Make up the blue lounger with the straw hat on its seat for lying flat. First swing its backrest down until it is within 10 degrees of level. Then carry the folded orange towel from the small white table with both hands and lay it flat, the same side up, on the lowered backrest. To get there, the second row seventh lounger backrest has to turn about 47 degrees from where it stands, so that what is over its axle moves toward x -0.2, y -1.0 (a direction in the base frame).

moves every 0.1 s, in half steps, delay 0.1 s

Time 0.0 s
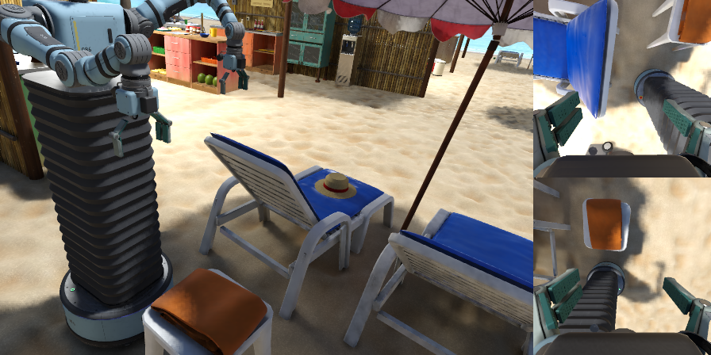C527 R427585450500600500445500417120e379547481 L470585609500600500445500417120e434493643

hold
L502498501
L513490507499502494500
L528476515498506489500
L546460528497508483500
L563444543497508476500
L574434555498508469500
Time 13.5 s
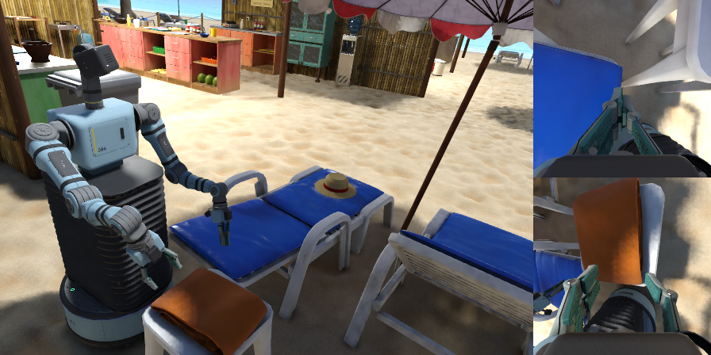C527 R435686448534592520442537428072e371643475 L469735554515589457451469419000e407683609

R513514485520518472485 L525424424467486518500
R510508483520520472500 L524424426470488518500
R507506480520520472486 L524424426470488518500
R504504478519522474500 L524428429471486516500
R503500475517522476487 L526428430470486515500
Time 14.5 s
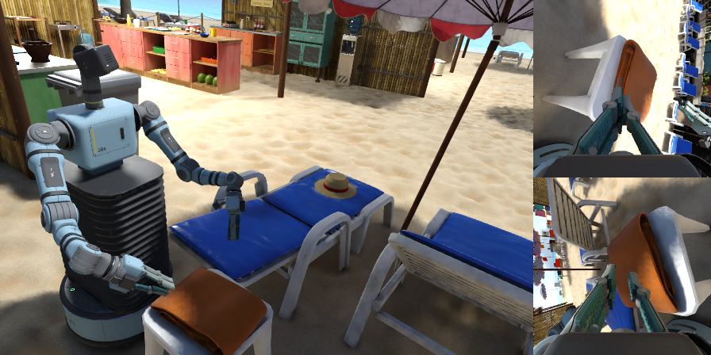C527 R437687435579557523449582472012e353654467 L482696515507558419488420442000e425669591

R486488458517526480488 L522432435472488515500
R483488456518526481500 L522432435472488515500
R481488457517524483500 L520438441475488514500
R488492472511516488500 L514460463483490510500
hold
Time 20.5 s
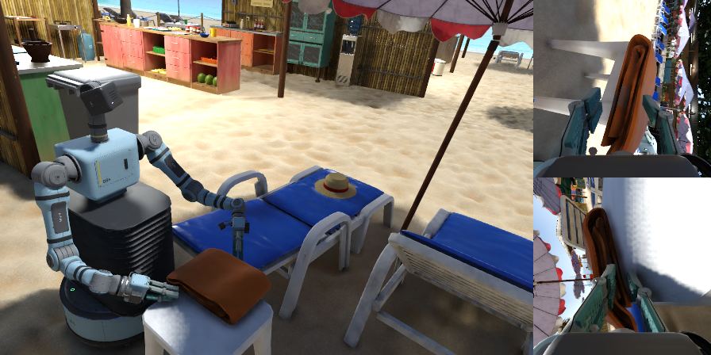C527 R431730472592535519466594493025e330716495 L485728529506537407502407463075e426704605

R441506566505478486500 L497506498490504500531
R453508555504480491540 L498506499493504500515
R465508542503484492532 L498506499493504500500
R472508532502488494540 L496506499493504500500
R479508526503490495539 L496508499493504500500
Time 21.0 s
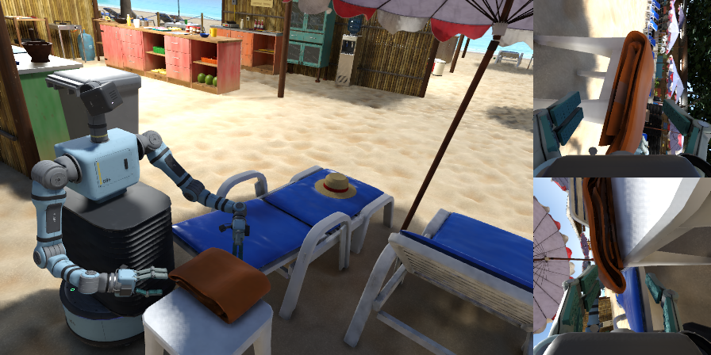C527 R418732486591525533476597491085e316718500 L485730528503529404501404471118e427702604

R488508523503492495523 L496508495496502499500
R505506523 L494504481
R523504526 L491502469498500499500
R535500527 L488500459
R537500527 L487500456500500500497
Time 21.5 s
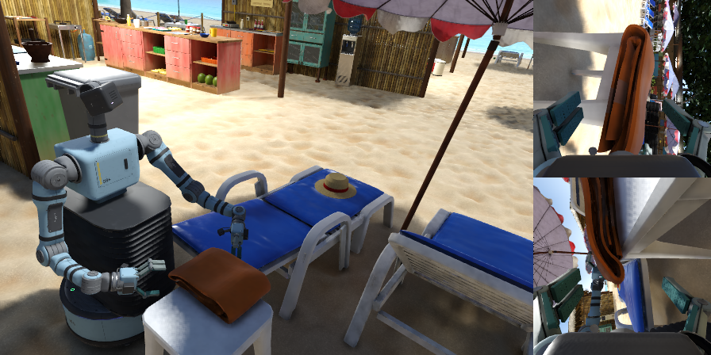C527 R419734492590522537479597492118e316719504 L483731524501525403500403475118e428702601

R533498523 L488498459
R529494521499500502486 L487496466500500497487
R521484512500500503500 L492492477499502492500
R511476508501502506474 L495488489499502487482
R505474503501502506500 L498484496502502484500
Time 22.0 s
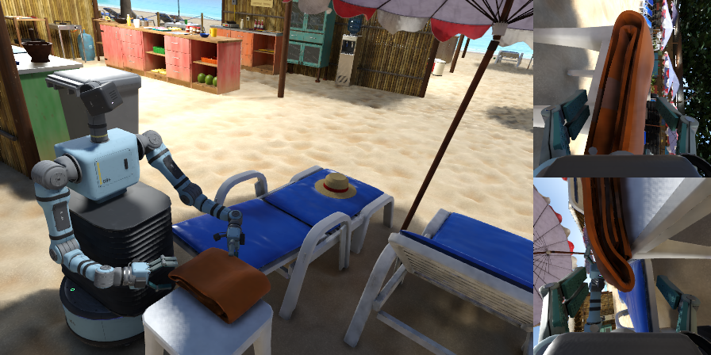C527 R426731497590524537478597492100e324720509 L480730515502525403496403475101e426702595

R503472502501502506482 L498484499500502483480
R502472501499502504500 L498484499499502484500
R502474501499502504500 L497484498498502486500
R503482502
L498496499498502496500
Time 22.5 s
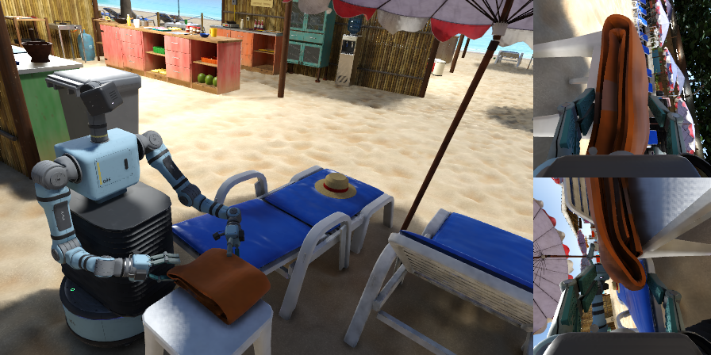C527 R427725498589529535472596492079e326720510 L480726515504525403482405475083e424704596

R503496502500500497495
R503498500500500497490 L497498498500502500490
L496498499500500500500
hold
hold
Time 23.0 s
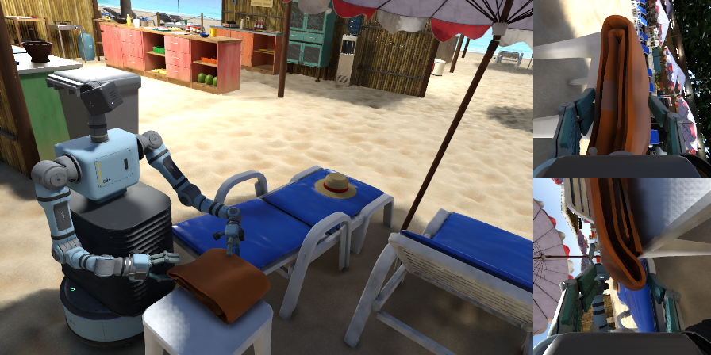C527 R427725498589529535472596493079e326720510 L480726514504525403481405475082e424704596

hold
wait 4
R503474502 L498476499
R503448502 L498450499
R503436502500498497500 L497436500
R502434501 L496434499
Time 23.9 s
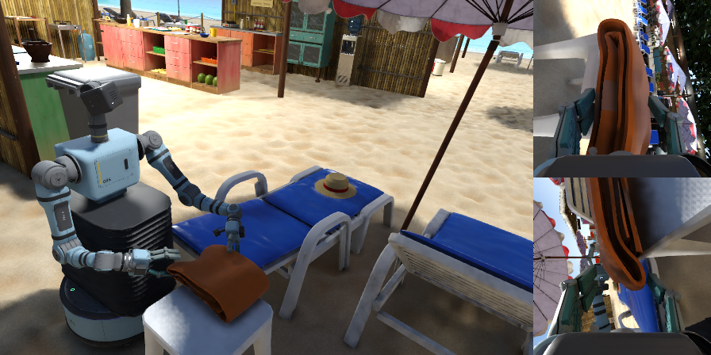C527 R427719498589530534471595493079e327720509 L480720515504526404482405474082e424704597

R502436501 L497436498
R502440501 L497438498
R502460504 L497460498
hold
R503494502
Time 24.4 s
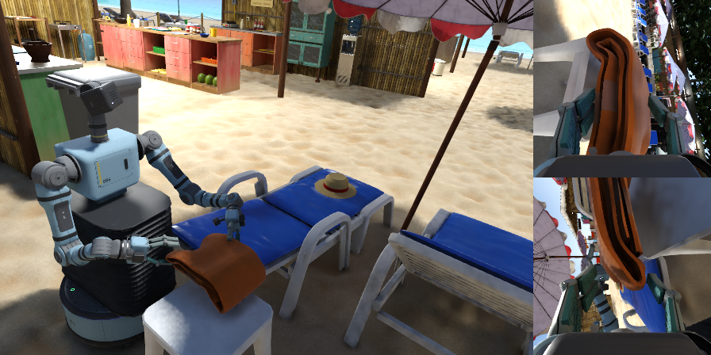C527 R427706498589530534471595493079e331719505 L480708514504525403482405474082e425703598

hold
R503496502500496497500 L495496504498500499500
R504490505500484497500 L489490526498488499500
R505482506500472497500 L481484550498474499500
R507478507500466497500 L475480563496470499500
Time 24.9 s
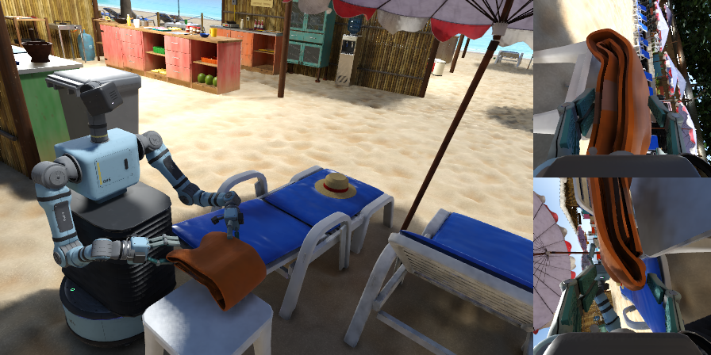C527 R427705498585529544472596490079e333717500 L479706520515527405485405471083e420708604

R510480507500466497500 L472480563496472499500
R511482508500466497500 L472482563496474499500
R515482510500468497500 L473482562497474498500
R517484514500468497500 L473486562497474498500
R520488517500468497500 L471488565497474498500
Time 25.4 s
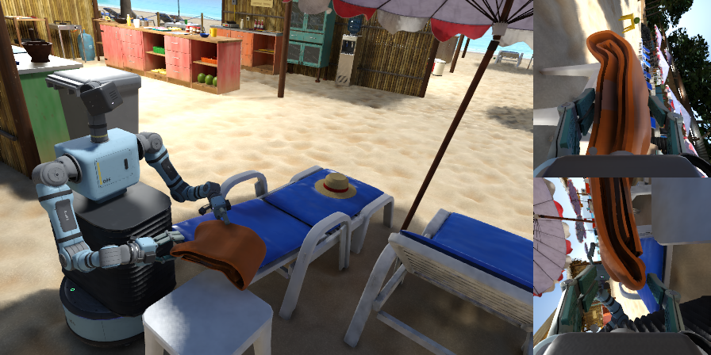C527 R430701501567529569477596482078e347710491 L473702537545526415495405468082e406714622

R523494524500468497500 L469496567497474498500
R523500529498468499500 L468504568497474498500
R522512538498470499500 L468516573497476498500
R522524548498472499500 L467530577498476499500
R518542554497474500500 L468548575500480500500
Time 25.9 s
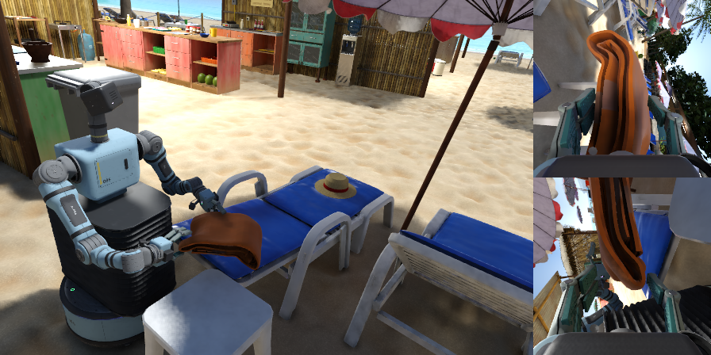C527 R435702508545530584482595476078e360702491 L466704554566525429504405470081e394714635

R514554557494480501500 L471560571503484502500
R509560556492484501500 L475562559514490505500
R505560551490488500500 L479560549526494509500
R502568553490490500500 L481564543531496512500
R502576556490492500500 L482570542531496512500
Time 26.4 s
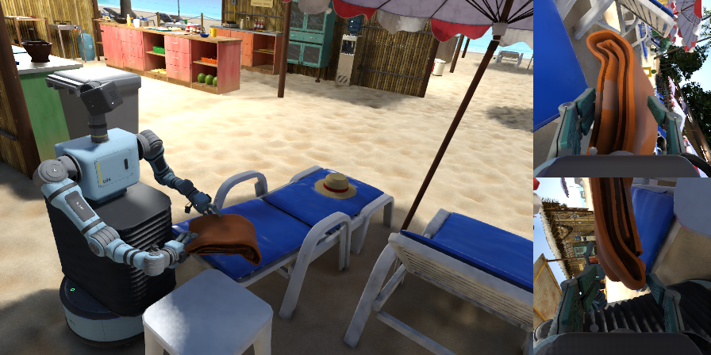C527 R438716520529536588484593467078e368698498 L460720571574537444515410460081e381709649

R500576554489492502500 L483572537526496511500
R498568550490492500500 L486566529520498510500
R497560545493492500500 L488560523514498508500
R498554540496494499500 L489552519505496506500
R498548538497494500500 L488546516499496504500
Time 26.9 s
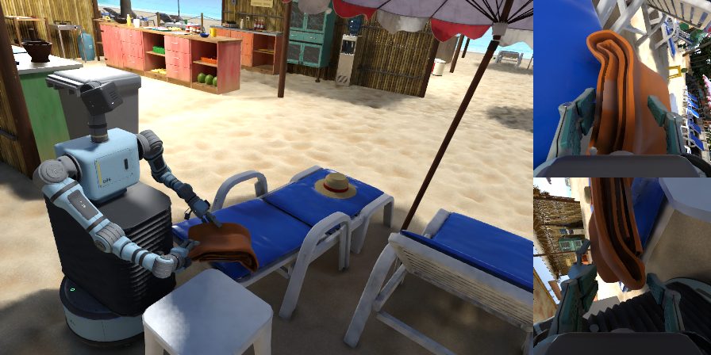C527 R437734530523545586484589458078e370700505 L457738581571555456524422442081e377707652

R499546536 L488546516497496505500
R502546536499496502500 L491546516495496507500
R501542533499496502500 L491544513494496505500
R499528526 L494526505
L495506497
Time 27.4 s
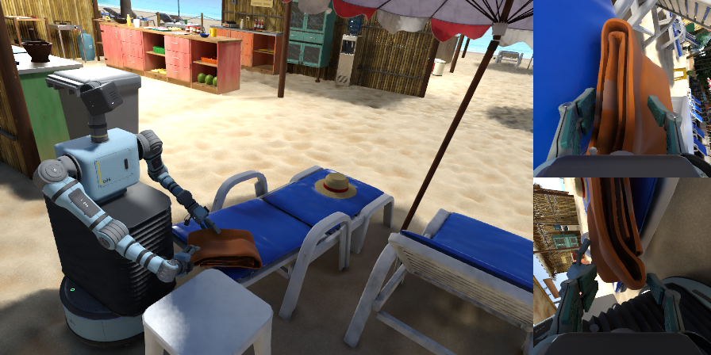C527 R437745536519547586484588456078e373696506 L455750587571556458527423443081e372706653

hold
hold
hold
hold
R501502513501500498530
hold
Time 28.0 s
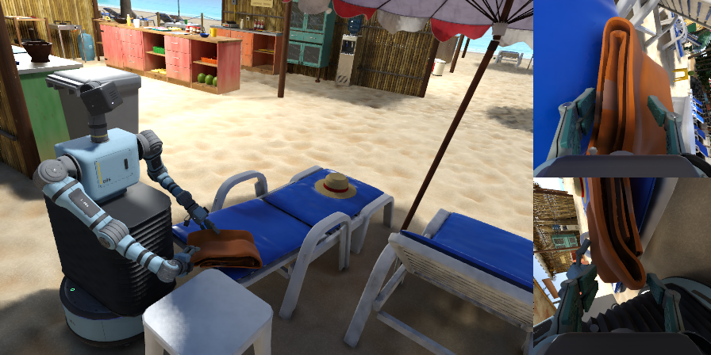C527 R437746536519548586484588455078e373696506 L455751588571557458528423443081e372706653

hold
hold
hold
hold
L501498506502500501500
L510500534505492503500
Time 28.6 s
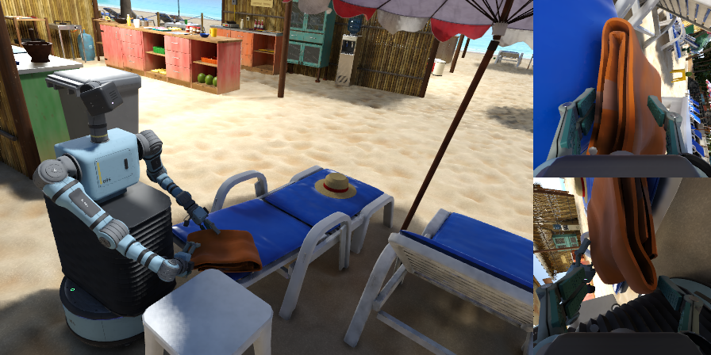C527 R437746538519547586484588456108e373697507 L455750587571556458528422444081e371707652

R500498500 L518504567511482505500
R499492494 L524506586514476508500
R499484487 L525508589516476509500
R497476480500500500503 L527508589516476509500
R494472478 L527508589516474509500
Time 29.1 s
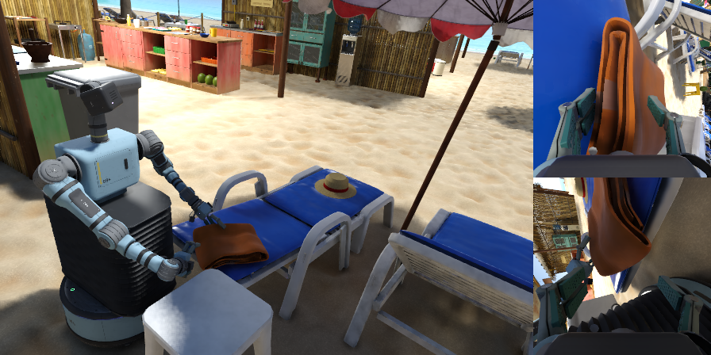C527 R437744536520547586484588455108e373697507 L459752602573564474541429443081e379699661

R493470475 L529506590515474510500
R494468474 L529506590515474510500
R496468475 L530506585515476510500
R496468475 L532508589513476509500
R496470478 L531508587508480506500
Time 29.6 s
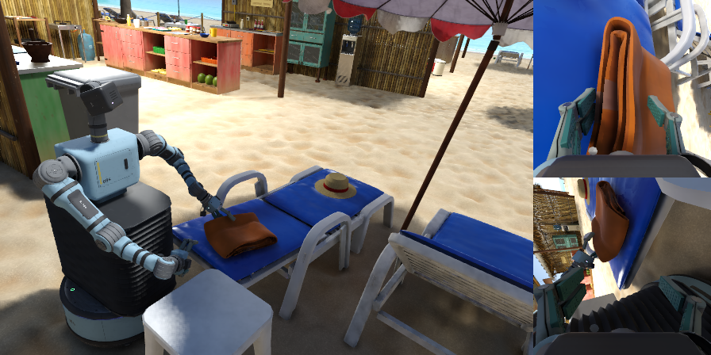C527 R436737530520547586484588455111e370699505 L467754625569572498560441446081e392689668

R496474482 L530508585505482503500
R497482488 L534510583504486501500
R499490492 L542510579
L548510574503496500500
L552510572
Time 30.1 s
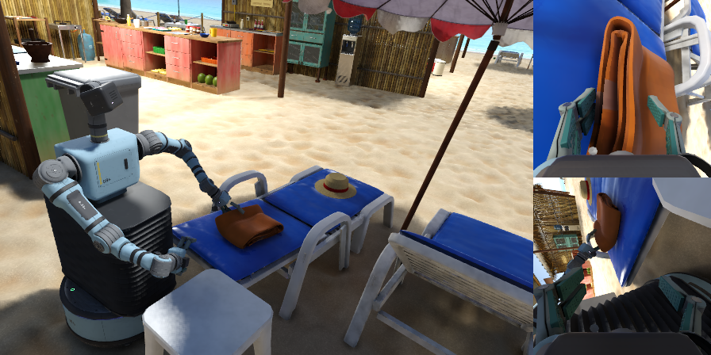C527 R435731525520547586484588455111e370699503 L477756646567574509568444452081e401678672

L554510568
L555510564
L551510559
L547510551503496500490
L543510546
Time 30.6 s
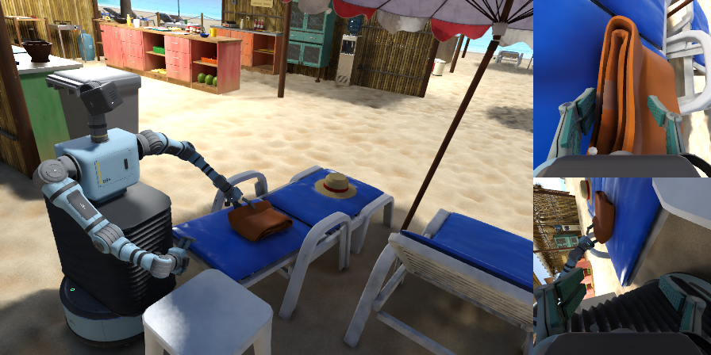C527 R435731525520547586484588455111e370699502 L492760665567574509568445452081e406683667

L539508542502498501500
L526506529
hold
hold
hold
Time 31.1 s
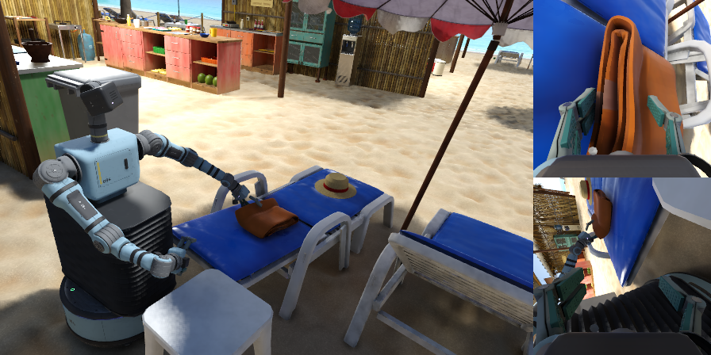C527 R435731525520547586484588455111e370699502 L499761672567574511569445452080e410687662

hold
hold
L497500498499500502500
L497502498499500502524
L497504498
L494504498500500503531
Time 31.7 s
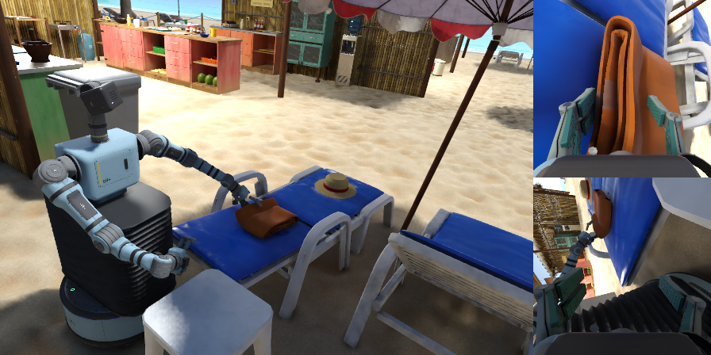C527 R435731525520547586484588456111e370698502 L499761672567573511568445452081e409688662

L488502506502500504500
L477504515504502505500
L469506522505502506500
L469506522507502507500
L473502517509502511500
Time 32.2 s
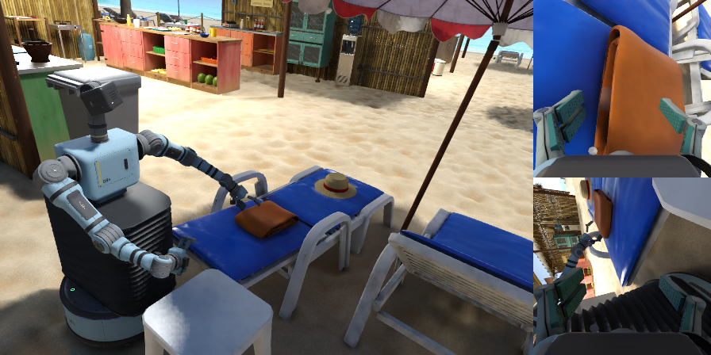C527 R435731525520547586484588456111e370698502 L494763675564575513570449450112e407685665

L477492511511502515500
L487476498514502518500
L493462485518504523500
L500450476522504528500
L504444471523504529500
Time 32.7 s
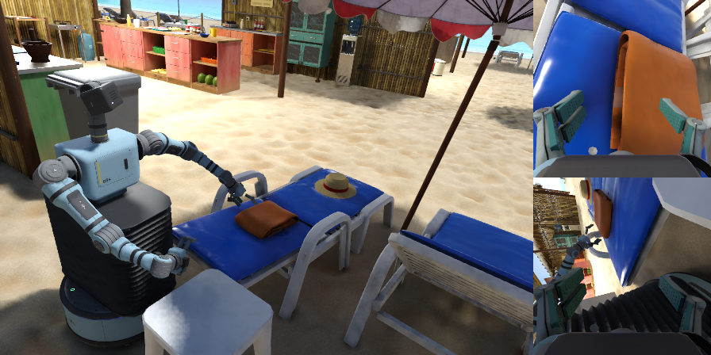C527 R435731525520547586484588456111e370698502 L490759676554581521575464444112e409679668

L505442469523506529500
L507444470522506528500
L504464481513504519500
L501486491
hold
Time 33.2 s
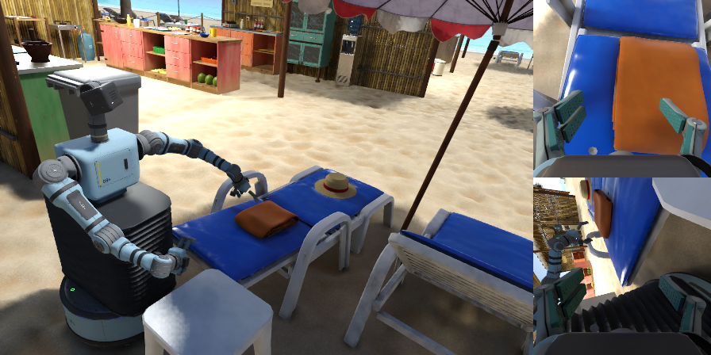C527 R435731525520547586484588456111e370698502 L491746669536587535577493436112e416676665

hold
hold
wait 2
L498498499
hold
hold
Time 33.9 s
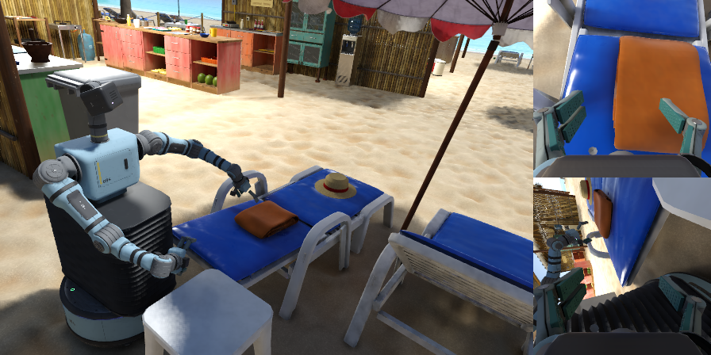C527 R435731525520547586484588456111e370698502 L491745669536587535577494436112e416676665

hold
hold
hold
hold
hold
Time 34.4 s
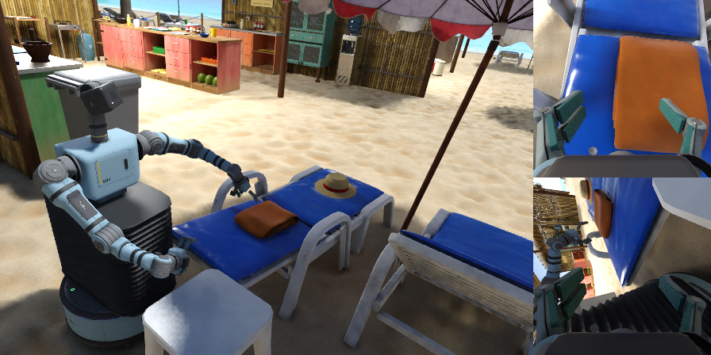C527 R435731525520547586484588456111e370698502 L491746669536587535577494436112e416676665

L500500500
hold
hold
hold
hold
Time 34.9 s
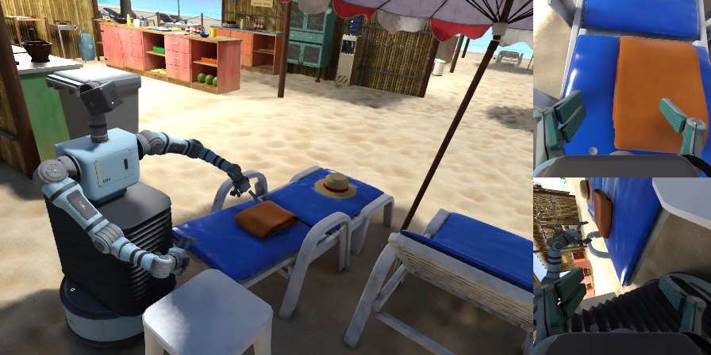C527 R435731525520547586484588456111e370698502 L491746669536587535577494436112e416676665

done
